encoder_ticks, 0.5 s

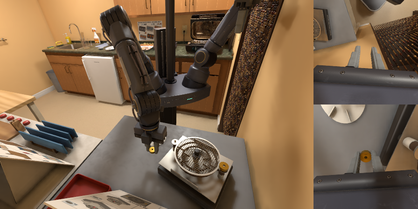R joints 2 40 -3 92 -24 49 47, 508 -246 74, -1 0 -100, 57 82 0, 24. L joints 25 14 73 77 -29 113 79, 354 158 453, 0 0 -100, -61 79 0, 24. Torso joints 570. Base. Camera 884 -286 539, -82 15 -56, 22 97 -6
2066,2502,2014,3097,1772,2610,2582,24,2336,2210,2882,2922,1718,3332,2942,24,570,0,0,2048

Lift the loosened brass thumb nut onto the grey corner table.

2051,2579,1949,3105,1802,2508,2766,0,2337,2209,2883,2922,1718,3332,2942,24,570,0,0,2048
